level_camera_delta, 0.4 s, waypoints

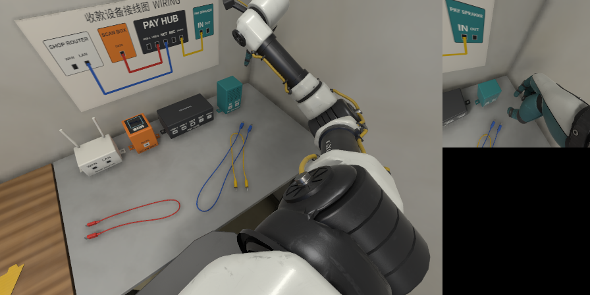R 97 348 650, -18 98 9, 34 -2 94, 16, tips 15 25 125, 16 68 125, 6 43 74, -10 40 66, -21 39 60. Base. Head -43 52. Camera 662, 1 79 61, 100 -1 0

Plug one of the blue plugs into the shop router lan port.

R500600500495554505501t500500499i500501500m500500499r500500500l500500501 B500500500 E502499
